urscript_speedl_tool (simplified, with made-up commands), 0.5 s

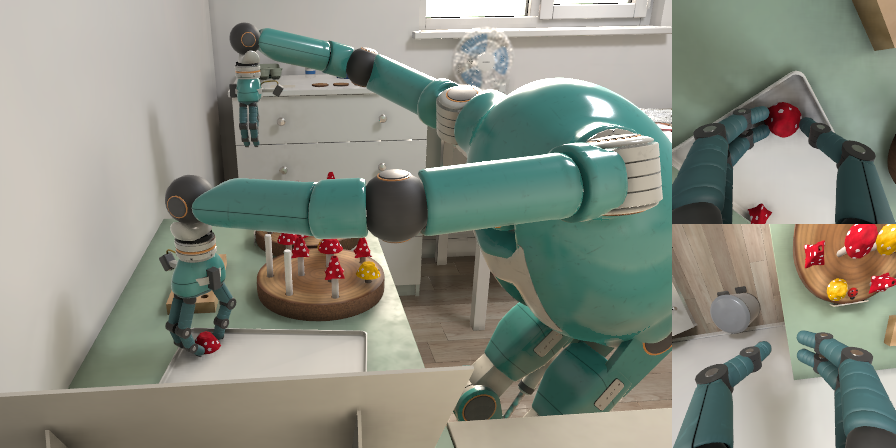R -210 325 1395, 1 100 0, -3 0 -100, 28, tips 0 -23 146, 12 22 146, -12 22 146. L -216 507 788, 0 100 0, 62 0 79, 33, tips 0 26 146, 12 -24 147, -12 -23 147. Base. Camera 528, -1 37 93, 100 1 0

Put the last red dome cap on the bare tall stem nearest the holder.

right: speedl(in_tool([0.000, 0.000, 0.000, 0.00, 0.00, 0.00]), a=5)
right: rq_move(199)
right: set_thumb([0.000, 0.000, 0.000])
right: set_index([0.000, 0.000, 0.000])
right: set_middle([0.000, 0.000, 0.000])
left: speedl(in_tool([0.001, 0.007, -0.028, 0.00, 0.00, 0.00]), a=5)
left: rq_move(223)
left: set_thumb([0.000, -0.005, -0.002])
left: set_index([0.000, 0.004, -0.001])
left: set_middle([0.000, 0.003, -0.001])
set_base([0.000, 0.000, 0.000])
